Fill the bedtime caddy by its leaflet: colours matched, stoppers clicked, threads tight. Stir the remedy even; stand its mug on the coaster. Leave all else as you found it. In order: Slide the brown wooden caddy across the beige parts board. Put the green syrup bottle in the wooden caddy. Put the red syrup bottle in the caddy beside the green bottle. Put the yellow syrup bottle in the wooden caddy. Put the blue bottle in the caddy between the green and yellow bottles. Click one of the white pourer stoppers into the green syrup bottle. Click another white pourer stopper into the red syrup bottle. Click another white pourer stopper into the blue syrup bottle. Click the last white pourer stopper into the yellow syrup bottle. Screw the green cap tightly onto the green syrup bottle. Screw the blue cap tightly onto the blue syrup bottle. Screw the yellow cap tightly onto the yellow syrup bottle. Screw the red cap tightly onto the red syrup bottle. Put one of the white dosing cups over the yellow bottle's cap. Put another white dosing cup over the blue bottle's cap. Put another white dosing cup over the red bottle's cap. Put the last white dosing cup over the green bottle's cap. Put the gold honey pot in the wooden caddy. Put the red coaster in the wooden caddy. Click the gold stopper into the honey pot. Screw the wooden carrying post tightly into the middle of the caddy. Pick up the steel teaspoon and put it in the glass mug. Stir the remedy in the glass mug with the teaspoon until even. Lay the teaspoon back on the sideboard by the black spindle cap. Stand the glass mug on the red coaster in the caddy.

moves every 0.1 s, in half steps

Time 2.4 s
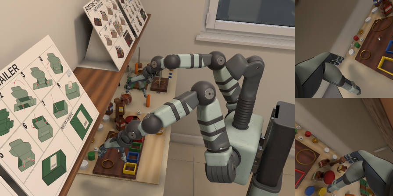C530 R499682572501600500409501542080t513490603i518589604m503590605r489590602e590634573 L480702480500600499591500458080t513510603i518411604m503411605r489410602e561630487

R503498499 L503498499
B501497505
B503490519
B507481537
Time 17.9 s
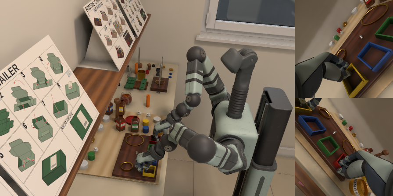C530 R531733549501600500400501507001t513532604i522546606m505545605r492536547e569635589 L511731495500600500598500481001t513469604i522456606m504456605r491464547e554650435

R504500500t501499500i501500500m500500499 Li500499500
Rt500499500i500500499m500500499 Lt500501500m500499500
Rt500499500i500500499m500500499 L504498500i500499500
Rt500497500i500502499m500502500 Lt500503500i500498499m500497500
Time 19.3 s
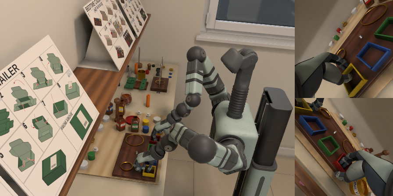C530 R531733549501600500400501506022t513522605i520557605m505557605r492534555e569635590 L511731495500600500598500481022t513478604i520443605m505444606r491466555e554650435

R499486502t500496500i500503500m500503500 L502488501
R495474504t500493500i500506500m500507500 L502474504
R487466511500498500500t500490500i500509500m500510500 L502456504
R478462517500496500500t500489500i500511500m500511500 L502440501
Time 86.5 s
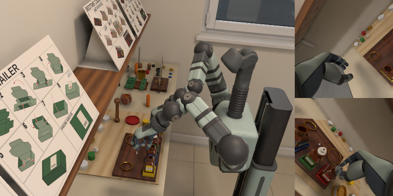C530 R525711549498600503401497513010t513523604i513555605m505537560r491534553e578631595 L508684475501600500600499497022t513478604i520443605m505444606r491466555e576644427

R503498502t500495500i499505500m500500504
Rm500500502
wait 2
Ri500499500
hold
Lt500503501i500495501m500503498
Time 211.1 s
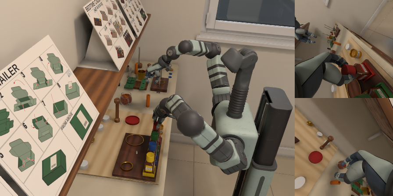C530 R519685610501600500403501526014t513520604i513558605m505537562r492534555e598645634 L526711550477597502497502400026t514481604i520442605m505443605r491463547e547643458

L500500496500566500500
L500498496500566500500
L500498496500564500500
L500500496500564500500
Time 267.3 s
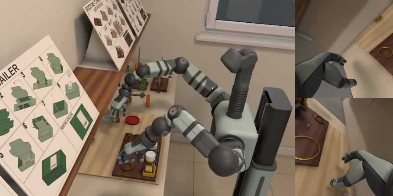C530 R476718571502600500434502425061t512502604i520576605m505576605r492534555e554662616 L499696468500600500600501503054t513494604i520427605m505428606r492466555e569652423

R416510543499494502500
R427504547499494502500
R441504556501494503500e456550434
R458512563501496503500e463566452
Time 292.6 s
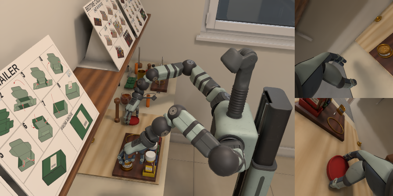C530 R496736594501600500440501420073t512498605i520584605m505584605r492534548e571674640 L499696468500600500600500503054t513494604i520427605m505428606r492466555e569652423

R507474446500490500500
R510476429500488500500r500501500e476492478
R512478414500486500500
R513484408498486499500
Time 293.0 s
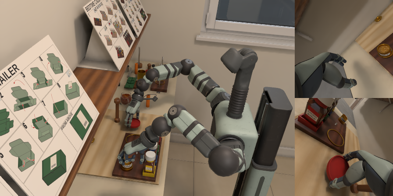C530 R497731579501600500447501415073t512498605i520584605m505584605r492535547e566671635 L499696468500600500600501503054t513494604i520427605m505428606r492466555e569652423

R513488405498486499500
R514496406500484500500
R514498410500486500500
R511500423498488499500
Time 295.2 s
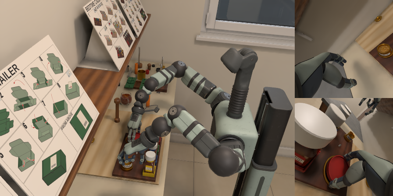C530 R501731549502600500462501407073t512498605i520584605m505584605r492535547e554669621 L499696468500600500600500503054t513494604i520427605m505428606r492466555e569652423

R501512503
R502510501
R502506501
hold
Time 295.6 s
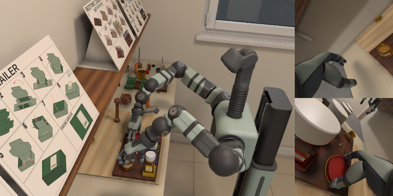C530 R501732549501600500462501407073t512498605i520584605m505584605r492535547e554670621 L499696468499600500600501503054t513494604i520427605m505428606r492466555e569652423

hold
Rt501515501i500493501m500493501
R502502501t500505501i500498501m500498501
R502500501t500499500i500501500m500501500
hold
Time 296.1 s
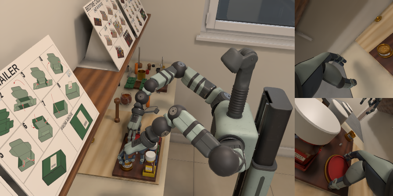C530 R501732549501600500462501407076t513496604i520585605m505584605r492535547e554670621 L499696468500600500600501503054t513494604i520427605m505428606r492466555e569652423

Ri500501500m500501500
Rt500500501m500501500
Rt500498500i500502500m500504500
Rt500494499i500503499m500506500r500499502
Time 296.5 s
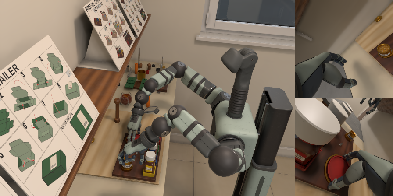C530 R501732549502600501462501407079t513494605i520587605m505586605r492535547e554670621 L499696468500600500600500503054t513494604i520427605m505428606r492466555e569652423

Rm500506500r500499504
R502498501t500497499m500502500r500498505
Rr500499505
R502490501m500499500r500500504
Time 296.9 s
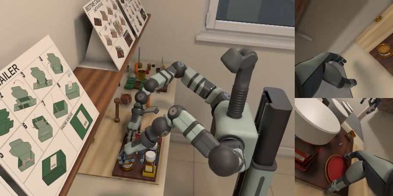C530 R501732549502600501462501407080t513490603i520587605m505591605r492533553e554670621 L499696468500600500600500503054t513494604i520427605m505428606r492466555e569652423

R502482501
R502480501
R503484502
R502490501
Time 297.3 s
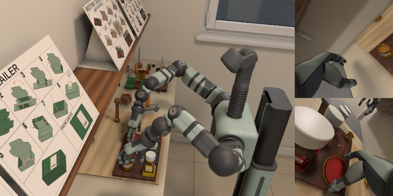C530 R501729549502600501462501407080t513490603i520587605m505590605r492534555e555668621 L499696468500600500600500503054t513494604i520427605m505428606r492466555e569652423

hold
hold
hold
Ri499502499m500499500
Ri498502499m500489501
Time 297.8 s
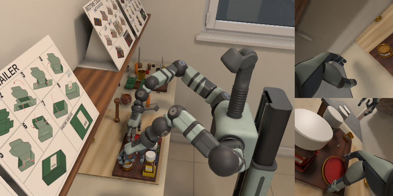C530 R500729549502600501462501407080t513490603i519587605m505587605r492534555e555668621 L499696468500600500600500503054t513494604i520427605m505428606r492466555e569652423

Ri495502499m499463491
Ri494503499m500452471
Rm500464462
Rm501483471
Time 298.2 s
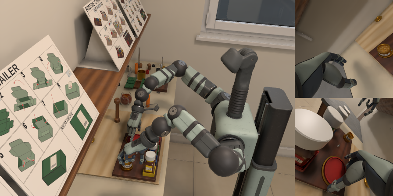C530 R500729549502600501462501407062t513490603i514589604m505539573r492534555e555668621 L499696468500600500600500503054t513494604i520427605m505428606r492466555e569652423

hold
Rm500498494
Rm501500496
hold
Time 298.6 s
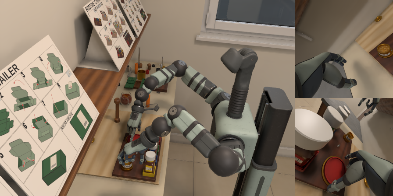C530 R500729549502600501462501407060t513490603i513589604m505537563r492534555e555668621 L499696468500600500600500503054t513494604i520427605m505428606r492466555e569652423

Rt500505501i499494501m500500499
R495498501499502502500t500509501i499491501
R483496501499506502500t500511501i500489501
R467494501496510502500t500511500i500490500
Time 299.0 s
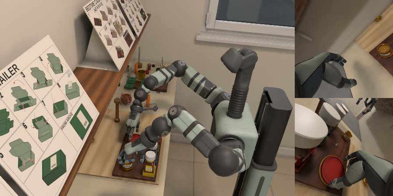C530 R498728549501600500460500409045t513500604i513578605m505537563r492534555e554668620 L499696468500600500600501503054t513494604i520427605m505428606r492466555e569652423

R453492500495514504500t500511500i500489500
R448494501495516504500t500511500i500489500
R446496500495516504500t500506500i500494500
R443498501495516504500t500504500i500495500
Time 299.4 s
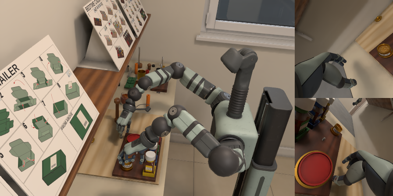C530 R486727549498600497449496414028t513511604i513567605m505537563r492534555e551669616 L499696468500600500600500503054t513494604i520427605m505428606r492466555e569652423

R443498501495516504500t500503500i500497500
R444498499494516506500t500503500e479520476
R446500500494516506500t500501500i500498500
R446500500495516504500t500506499i500493499m500500499
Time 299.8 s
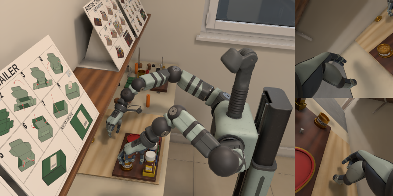C530 R473728549494600493440491421024t513513604i513564605m505536563r492534555e547672611 L499696468500600500600500503054t513494604i520427605m505428606r492466555e569652423

R446500500497516505500t500501500i500499500m501500500
R444500499497516505500
R443500501494516506500i500503501
R446500500494516506500m499500500
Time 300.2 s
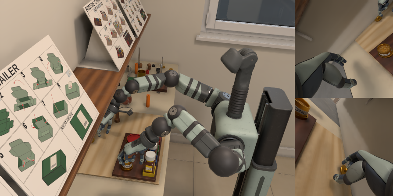C530 R460728549490599491431487429023t513514604i513564605m506536563r492534555e543674603 L499696467500600500600500503054t513494604i520427605m505428606r492466555e569652423

R446500500495516504500m499500500
R446502500495516504500
R449500500497514505500
R462500501497512505500
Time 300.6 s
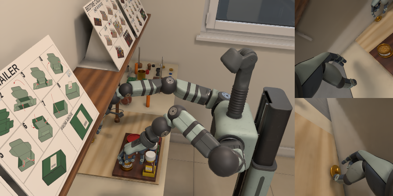C530 R448728548487599489424483437023t513514604i513564606m505536562r492534555e539679592 L499696467500600500600500503054t513494604i520427605m505428606r492466555e569652423

R478498501498508503500
R491498504
R499498502
hold
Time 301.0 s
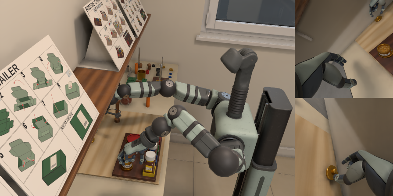C530 R445728548486598489423482439023t513514604i513564606m505536562r492534555e538681588 L499696468500600500600500503054t513494604i520427605m505428606r492466555e569652423

hold
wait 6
R503506502
R502512501497502501500t500502500i500497500
R502522501t500505500i500494500
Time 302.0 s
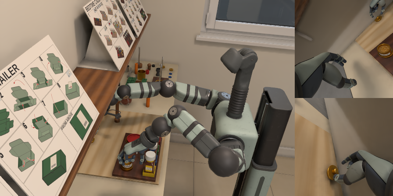C530 R445730548485598488422481440022t513515604i513564606m505536562r492534555e538681588 L499696467500600500600500503054t513494604i520427605m505428606r492466555e569652423

R502526504t500505500
R503522502t500505500i500494500
R503512502t500504500i500494500
R504504500t500499500i500494500
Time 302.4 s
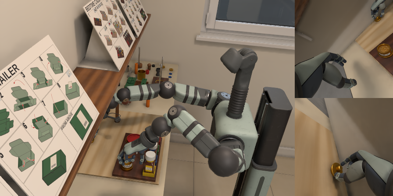C530 R445734548485598488422481440014t513520604i513556606m505536562r492534555e538684589 L499696468500600500600500503054t513494604i520427605m505428606r492466555e569652423

Ri500494500
R502504501i500493500
Ri500493500
Rt500503500i500496499
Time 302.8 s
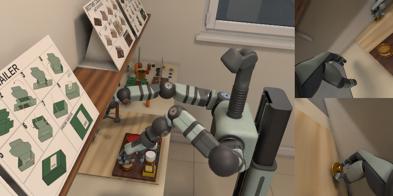C530 R445734548485598488422481440012t512518604i513551607m505536562r492534555e538684589 L499696467499600500600501503054t513494604i520427605m505428606r492466555e569652423

Rt501509499i502492497m500500499r500500499
Rt501511498i502491496m500500497r500500497
Rt501513497i502488496
Rt502514497i502487496m500500497
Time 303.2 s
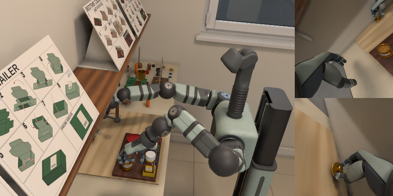C530 R445734548485598488422481440011t512519605i514550606m505537560r492534553e538684588 L499696468499600500600501503054t513494604i520427605m505428606r492466555e569652423

Rt502515496i502486495m500500497r500500498
R504502500t502516496i502485494r500500498
R509496496t502517496i502484494m500500497r500500498
R516488489
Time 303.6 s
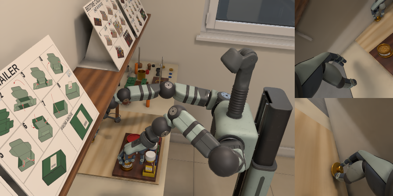C530 R446734547485598488422481440006t512523604i514546605m505537556r492534550e538682590 L499696468500600500600500503054t513494604i520427605m505428606r492466555e569652423

R527480479500500500500m500500498r500500498
R536472468500500500500i502487495m500500498
R551466454501500498500e509476517
R562464444m500501498r500501499
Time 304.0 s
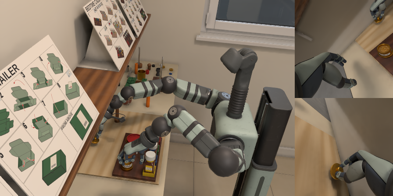C530 R453729540486598489422482440006t512523604i514546605m505537555r492534549e540678594 L499696468500600500600500503054t513494604i520427605m505428606r492466555e569652423

R568464438503500499500
R570466434504500498500
R571466433r500501499
R570468434501500498500
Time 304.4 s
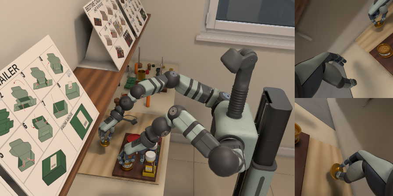C530 R467722526487599491422484440006t512522604i514546605m505538553r492535548e542671594 L499696467500600500600500503054t513494604i520427605m505428606r492466555e569652423

R569470436501500498500e504478477
R571472433502498497500e504480470
R571480433
R569490436501500498500
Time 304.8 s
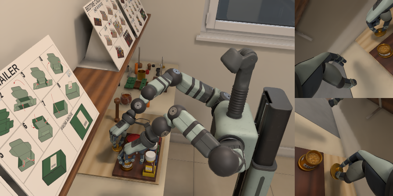C530 R482716511488599492422486439006t512522604i514546605m505538553r492536547e544665589 L499696468500600500600500503054t513494604i520427605m505428606r492466555e569652423

R558500446501500498500
R547506456501500498500
R534508471501500498500
R521506485
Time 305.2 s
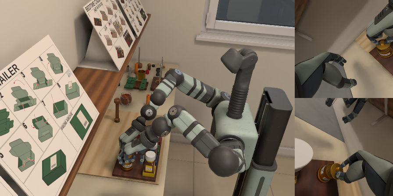C530 R492717502489599493422487439006t512522604i514546605m505538553r492536547e544663582 L499696467500600500600500503054t513494604i520427605m505428606r492466555e569652423

R510502495
hold
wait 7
R501498503
hold
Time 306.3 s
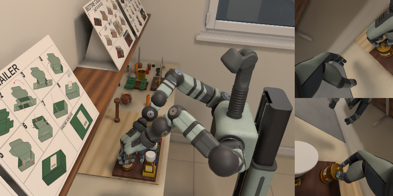C530 R493718501490599493422487439006t512522604i514546605m505538553r492536547e544663582 L499696468500600500600500503054t513494604i520427605m505428606r492466555e569652423

hold
R502500501
hold
R502498501501500498500
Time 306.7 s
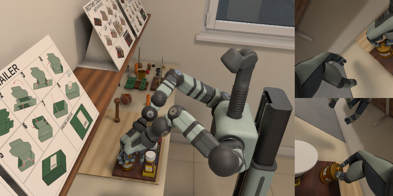C530 R493718501490599493422488439006t512522604i514546605m505538553r492536547e544663582 L499696468500600500600500503054t513494604i520427605m505428606r492466555e569652423

R498500499501500491500
R494504499501502482500
R494510499501502482500
R496512500502500489500
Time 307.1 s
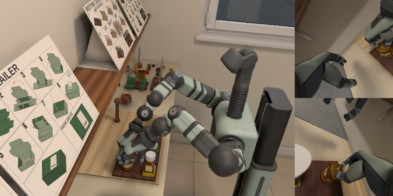C530 R492720500501600494420497440006t512522604i514546605m505538553r492536547e544664578 L499696467500600500600500503054t513494604i520427605m505428606r492466555e569652423

hold
R502500501
R502498501498500499500
hold
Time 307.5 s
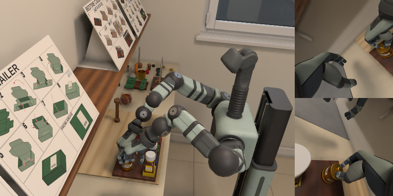C530 R492720500502600494421498439006t512522604i514545605m505538553r492536547e544665577 L499696468500600500600500503054t513494604i520427605m505428606r492466555e569652423

hold
hold
R502508501
R502516501
